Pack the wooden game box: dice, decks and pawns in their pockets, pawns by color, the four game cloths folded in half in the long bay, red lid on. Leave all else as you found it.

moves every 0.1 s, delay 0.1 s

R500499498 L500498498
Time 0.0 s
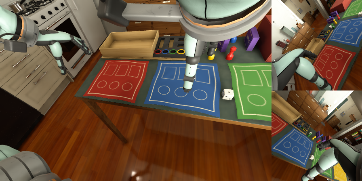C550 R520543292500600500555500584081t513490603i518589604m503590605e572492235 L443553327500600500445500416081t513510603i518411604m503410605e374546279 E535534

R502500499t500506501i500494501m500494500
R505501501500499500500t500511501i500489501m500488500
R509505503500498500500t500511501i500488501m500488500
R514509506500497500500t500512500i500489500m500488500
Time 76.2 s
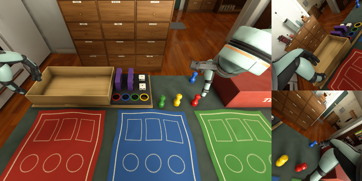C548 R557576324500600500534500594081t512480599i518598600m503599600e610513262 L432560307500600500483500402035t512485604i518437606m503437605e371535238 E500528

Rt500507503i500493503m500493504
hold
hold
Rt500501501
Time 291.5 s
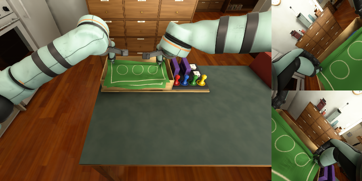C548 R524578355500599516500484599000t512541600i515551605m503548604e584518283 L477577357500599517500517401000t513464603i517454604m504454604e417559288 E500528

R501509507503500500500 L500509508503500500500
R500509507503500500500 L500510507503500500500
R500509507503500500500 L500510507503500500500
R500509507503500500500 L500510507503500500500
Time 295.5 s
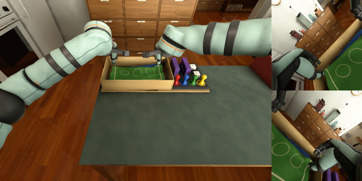C548 R525581364500598518501482598027t513519604i517559605m503559605e580523286 L478582366500599517500517401019t513476604i518444606m503445605e421562289 E500528

R500486490495500500500 L500486489496500500500
R500486490496500500500 L500485489496500500500
R500487489496500500500 L500486489496500500500
R500488490496500500500 L500487490496500500500
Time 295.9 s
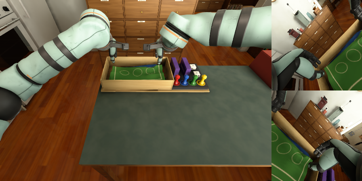C548 R524576360500599512500488599027t513519604i517559605m503559605e581519284 L478576362500599511500511401019t513476604i518444606m503445605e421559289 E500528

R500489492497500500500 L500488492497500500500
R500491494498500500500 L500492494498500500500
R500494496498500500500 L500495496498500500500e501495501
L500496497
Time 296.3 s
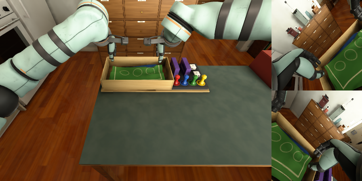C548 R524573357500600507500493600027t513519604i517559605m503559605e582517283 L477573359500600507500507400019t513476604i518444606m503445605e421556290 E500528

hold
hold
hold
R501497495t500494500i501506500m500506500 L500498496t500506500i500495499m500494500
R501496492t500489500i501511500m500512500 L500496492t500512500i500489499m500488500
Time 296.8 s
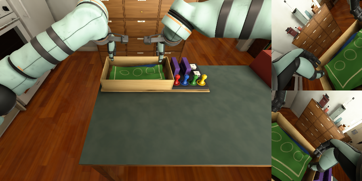C548 R524572357499600506501494600027t513519604i517559605m503559605e582516283 L477572358500600506500506400019t513476604i518444606m503445605e421554289 E500528

R501494487499500499500t500488500i500512500m500512500 L501494486499500500500t500516500i500485500m500484500
R502492481498500499500 L501492480498500500500
R502490476497500500500 L501490476498500500500
R502490473497500500500i500501500 L502490473497500500500
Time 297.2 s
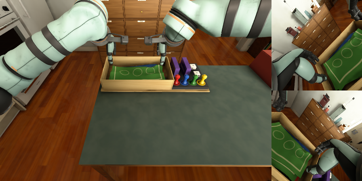C548 R525570352500600505500495600050t513508604i518571605m503571605e584514281 L478570353500600505500505400048t512490605i518430605m503430605e418553289 E500528

R502492472 L502492471
R502494472 L501494470
R501496471 L500496470499500500500
R501498472499500500500 L500498471
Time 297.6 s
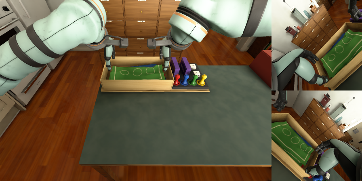C548 R526567340500600503500497600053t513507604i518572605m503572605e589510276 L478568341500600503500503400052t512493604i518428606m503428605e414550287 E500528

R501499474 L501498473
R500499478 L501498477
R500498484 L500498483
R500498490 L500499489
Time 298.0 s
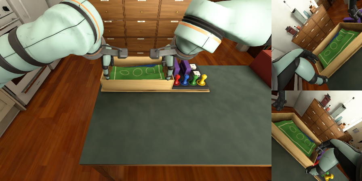C548 R526567330500600503500497600053t513507604i518572605m503572605e593507273 L478567330500600503500503400052t512493604i518428606m503428605e410547286 E500528

R500499495
hold
L500498499
hold
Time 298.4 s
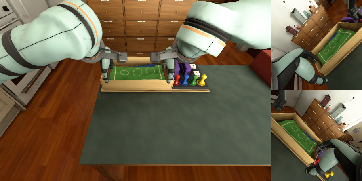C548 R526567327500600502500498600053t513507604i518572605m503572605e593507272 L479568328500600502500502400052t512493604i518428606m503428605e409546285 E500528

hold
hold
B500499500
B500495500
B500490500
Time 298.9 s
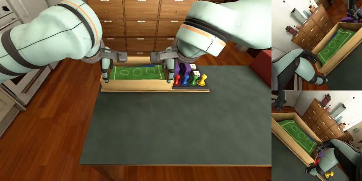C548 R526567327500600502500498600053t513507604i518572605m503572605e593507272 L479567327500600502500502400052t512493604i518428606m503428605e409546285 E500528

B500484500
B500479500
B500473500
B500468500
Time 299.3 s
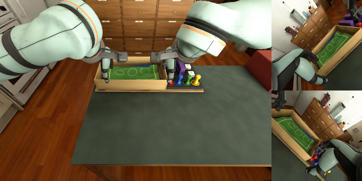C548 R526567327500600502500498600053t513507604i518572605m503572605e592507272 L479567327500600502500502400052t512493604i518428606m503428605e408546285 E500528

B500464500
B500460500
B500455500
B500450500
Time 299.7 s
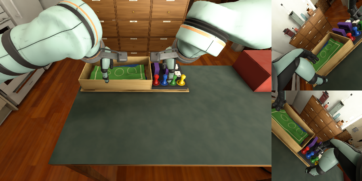C548 R526567327500600502500498600053t513507604i518572605m503572605e591507272 L479567327500600502500502400052t512493604i518428606m503428605e407546285 E500528

B500446499
B500443499
B500440500
B500437500
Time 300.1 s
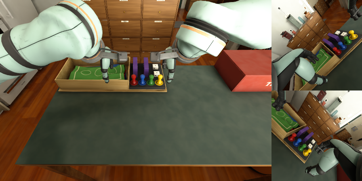C548 R526567327500600502500498600053t513507604i518572605m503572605e590507272 L479567327500600502500502400052t512493604i518428606m503428605e406546285 E500528

B500434500
B500432500
B500430500
B500428500
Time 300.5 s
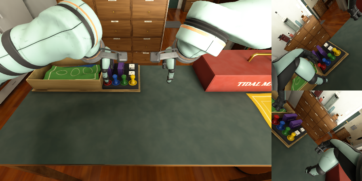C548 R526567327500600502500498600053t513507604i518572605m503572605e590507272 L479567327500600502500502400052t512493604i518428606m503428605e405546285 E500528

B500427500
B500427499
B500427499
B500427500
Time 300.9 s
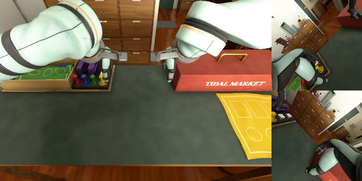C548 R526567327500600502500498600053t513507604i518572605m503572605e589507272 L478567327500600502500502400052t512493604i518428606m503428605e405546285 E500528

B500426500
B500428500
B500429500
B500431500
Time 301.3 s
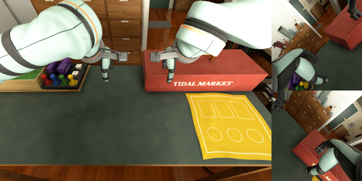C548 R526567327500600502500498600053t513507604i518572605m503572605e589507272 L478567327500600502500502400052t512493604i518428606m503428605e405546285 E500528

B500434500
B500436499
B500438499
B500442500
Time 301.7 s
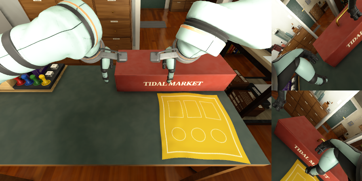C548 R526567327500600502500498600053t513507604i518572605m503572605e590507272 L479567327500600502500502400052t512493604i518428606m503428605e405546285 E500528

B500446500
B500449500
B500453500
B500458500
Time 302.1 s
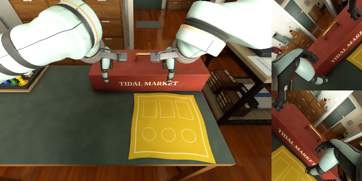C548 R526567327500600502500498600053t513507604i518572605m503572605e590507272 L478567327500600502500502400052t512493604i518428606m503428605e406546285 E500528

B500462500
B500466500
B500472500
B500477500
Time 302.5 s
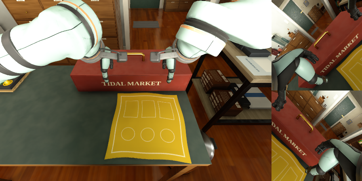C548 R526567327500600502500498600053t513507604i518572605m503572605e591507272 L478567327500600502500502400052t512493604i518428606m503428605e407546285 E500528

B500482500
B500488500
B500493500
hold
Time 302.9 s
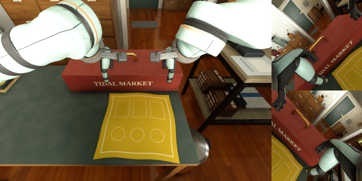C548 R526567327500600502500498600053t513507604i518572605m503572605e592507272 L478567327500600502500502400052t512493604i518428606m503428605e408546285 E500528

hold
hold
hold
hold
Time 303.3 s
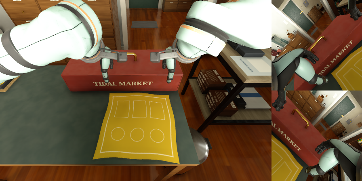C548 R526567327500600502500498600053t513507604i518572605m503572605e594507272 L479567327500600502500502400052t512493604i518428606m503428605e409546285 E500528

R501499496 L501499496
R500501492 L500500492
R500502486500501500500 L500502486500501500500
R501504481500502500500 L501504481500502500500
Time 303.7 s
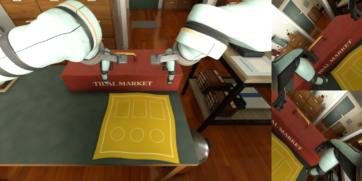C548 R526568325500600502500498600053t513507604i518572605m503572605e594507272 L478568325500600502499502400052t512493604i518428606m503428605e408546285 E500528

R501506476500502500500 L502506476499502500500
R501507473499502500500 L502508474499502500500
R501510474499502500500 L502511475
R501515476 L501514477499501500500
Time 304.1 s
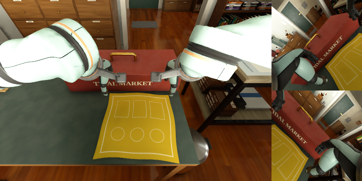C548 R527572315500600502504498600053t513507604i518572605m503572605e595506271 L479572316500600502496502400052t512493604i518428606m503428605e406545284 E500528

R500519480 L500518482499501500500e498514499
R500522483 L500522485
R500524486 L501524488
R500524488 L501524490
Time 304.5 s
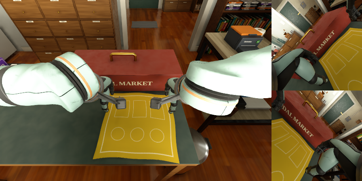C548 R527581307500600502504498600053t513507604i518572605m503572605e595508272 L479581308500600501496502400052t512493604i518428606m503428605e404549283 E500528

R500525491 L500525492
R500526493 L500525494
R500524496 L500523496
R500520498 L500520498
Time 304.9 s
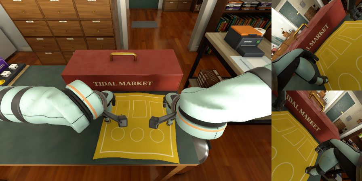C548 R527593304500600501504499600053t513507604i518572605m503572605e593513277 L480593305500600501496501400052t512493604i518428606m503428605e404556282 E500528

R500514499 L500513499
R500507499 L500507499
R500502499
R500500499
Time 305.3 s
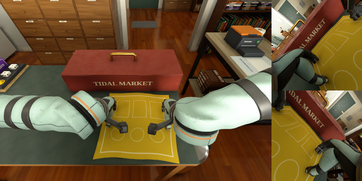C548 R527598303500600501504499600053t513507604i518572605m503572605e591517280 L479598305500600501496501400052t512493604i518428606m503428605e404562281 E500528

hold
L501499499
hold
hold
hold
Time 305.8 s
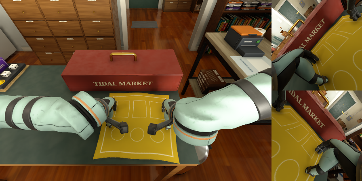C548 R527599303500600501504499600053t513507604i518572605m503572605e591518280 L480599305500600501496501400052t512493604i518428606m503428605e404562281 E500528

R500498499
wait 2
Ri500499500
R500501500 L500501499
R500502500 L500504499
R500501499 L500504499
L500503499
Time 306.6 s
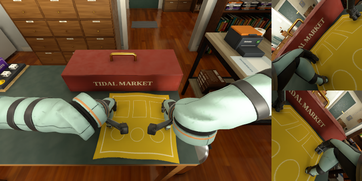C548 R527599304500600501504499600053t513507604i518571605m503572605e591518280 L480600306500600501496501400053t512494604i518428606m503428605e404563281 E500528

R500500499
R500501500
hold
R500501500t500501500
Lt501499501m501501501
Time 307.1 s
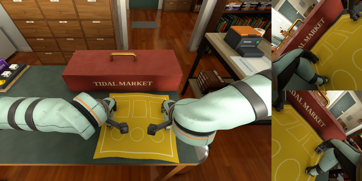C548 R527600304500600501504499600053t512506604i518571605m503572605e590519281 L480600306500600501496501400053t512493604i518428606m503428605e404563282 E500528

L500502499
hold
Rt501503500i500498500m500498500 Lt500497500i500502500m500503500
Rt501509500i500494500m500497500 Lt500490499i499506499m500504499
Rt501518499i500489500m500495500 Lt501477497i499514499m500508499
Rt502524497i500487499m500492499 Lt503465492i499521496m500512498
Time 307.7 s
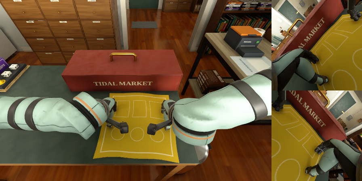C548 R527600304500600501504499600050t512507604i517568605m503571605e590519281 L480600306500600501496501400049t512493605i518432605m503429605e404563282 E500528

R501502500t502526496i500487498m500491499 L500502500t503468492m500511498
Rt502518496i500491498m500491499 Lt502479495i500510498m500510499
R500501501t501509498i500496499 L500501500t500499500i500501500
R500500499t500500501m500495501 L500501498t499506503i501499501m500506501
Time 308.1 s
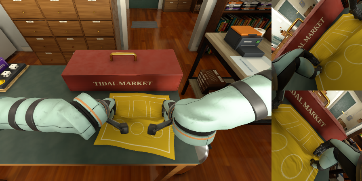C548 R527600304500600501504499600015t514530601i518554603m503561604e591519280 L480600306500600501496501400006t515464599i517450602m503441603e404564281 E500528

Rt499495502i500502501m500497501 Lt499507503i501498501
Rt499495502 Lt499507503i500497502
R500502498t499495501i500502501 L500503497t499506502m500504501
Rt499496501 Lt499505501i500498501
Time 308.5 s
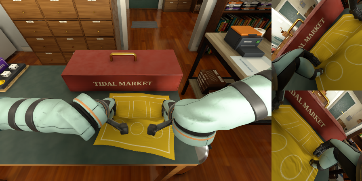C548 R527600304500600502504498600018t514527603i518555604m503561605e590519281 L480600306500600502496502400013t514470602i517448604m503441604e404564281 E500528

Ri500501501
Rt499496501 Lt499504502i500498501
L500503497t500504501m500503500
Rt500494501i500504500m500499500 Lt500506502i500496501m500501501
Rt500490501i500507500m500502500 Lt500511501i500491500m500497500
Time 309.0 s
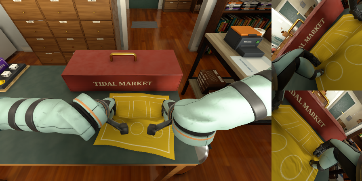C548 R527600304500600502504498600019t513526603i517555605m503561605e590519281 L480600306500600502496502400016t513472603i517447605m503441605e404564281 E500528

Rt500488502i500510501m500504501 Lt499514501i500489500m500494500
Rt499487502m501505501 L500502498t499515501i500489500m500494500
Rt499486502i500508501 Lt499516502i500491501m500493501
Rt499485501i501507500m501505500 Lt500516501i501493501m500494501
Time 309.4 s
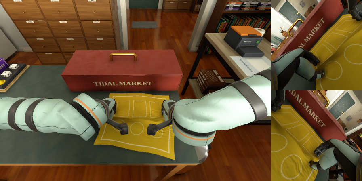C548 R527600304500600502504498600027t513523603i517561605m503563605e590519281 L480600306500600502496502400028t513478603i517437605m503437604e404563281 E500528

R501502499t499484501i501507500 Lt500516501i501495500m500495501
Rt500483501m500503501 Lt500516501i501495500m500496501
Rt500483501i500503500 Lt500515501
Rt499490501i500499500m499499501 Lt500507501i500501500m500500501
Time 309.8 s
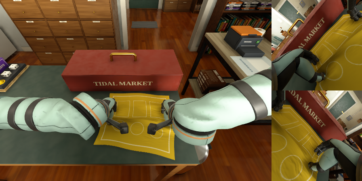C548 R527600304500600502504498600035t513519604i518568605m504565605e591519281 L480600306500600501496501400038t513484604i518432605m503435605e404563281 E500528

Rt500500501m499500500 Lt500498500i499504500
Rt500509499i499493500m500497500 L500503497t501486498i499511499m500504499
Rt501516497i499489499m500495499 Lt502476494i499516497m500508498
R501502499t502522493i499485497m500491498 Lt503471490i500518496m500512497
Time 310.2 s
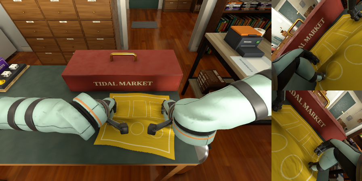C548 R527600304500600502504498600031t513520604i518564605m504565605e591519281 L480600306500600501495501400032t513481604i517438605m503435605e404563282 E500528

Rt502522492i500486496m500490497 L500502501t503474490i500514496m500511498
Rt501509497i500493498m500491498 Lt500491497i500506499
R500501497t498480506i501509503m500500502 L500501497t499502503i500501501m500505501
R500498498500500500500t498477507 L500498498500500500500t499505503i500499501
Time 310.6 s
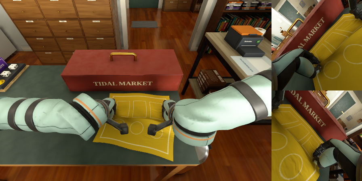C548 R527600304500600502504498600002t515540598i517551602m504558603e591519280 L480600306500600502496502400001t515460598i518448603m503445603e404563281 E500528

Lt499503503i500502500m500502501
Rt499490502i500505501m500502502 Lt499500501i500503500m500503500
Rt500492501m500502501
Rt500492501m500503501 Lt500497500i500503500m500503500
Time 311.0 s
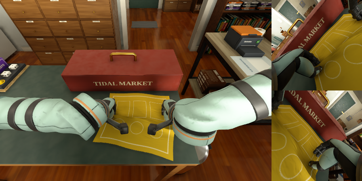C548 R527600304500600502504498600025t513523604i518561606m504559606e591519280 L480600306500600502496502400003t514463601i518449604m503447604e404563281 E500528

Rt500491501 Lt500498500
Ri500499500 Lt500501501i500501500m500502500
Rt499497500i500497499m500499500 Lt499502501i499500500m500502500
Rt500503499i500496499m500498499 L500501499t499504501i500499500m500501500
R500502499t500508499i500494499m500496499 L500502499t499507502i500498501m500500501
Rt501513497i500492498m500495498 L500503498t499509502i501497501m500499501
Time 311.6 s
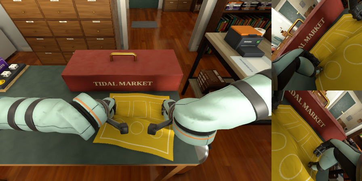C548 R527600304500600502504498600026t513520604i518559605m504560605e591519280 L480600306500600502496502400004t514465603i517450604m503448604e404563281 E500528

Rt501516496i500492498m500495498 Lt499509502
Rt501511497m500496499 Lt499510502i500497501m500499501
R500501500t500502500i500500501m500498501 Lt499511502i500496501
Rt500498501i500502501m500499501 Lt499512502
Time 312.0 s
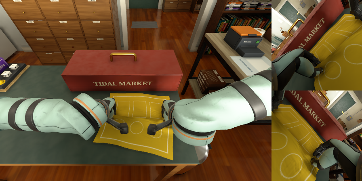C548 R527600304500600502504498600008t514532602i518551603m504555603e590519281 L480600306500600502496502400007t513468603i518449604m503448604e404564281 E500528

R500501499t500497501i500503501 Lt499513502
R500502499 Lt499513502i500495502m500498502
Rt499496502i500503501 Lt499513502
Rm500500501 L500503498t500513502i500495502
